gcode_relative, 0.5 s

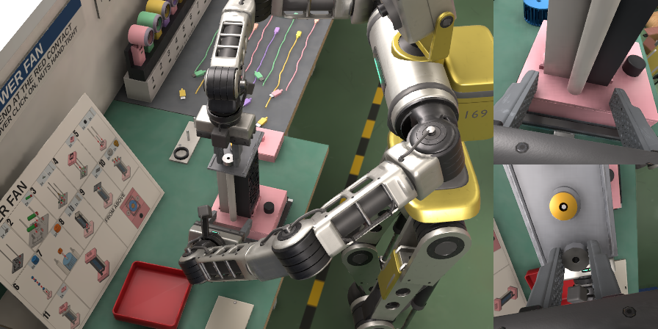R 420 51 249, 0 1 -100, -93 36 0, 25. L 426 66 60, -35 -84 -41, -93 38 0, 73. Base. Camera 413 1163 1459, -2 -67 -74, -100 7 -4

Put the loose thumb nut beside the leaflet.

T1 G91 G1 X1.3 Y-1.5 Z20.4 A0.1 B-0.1 C-5.2 S0.0
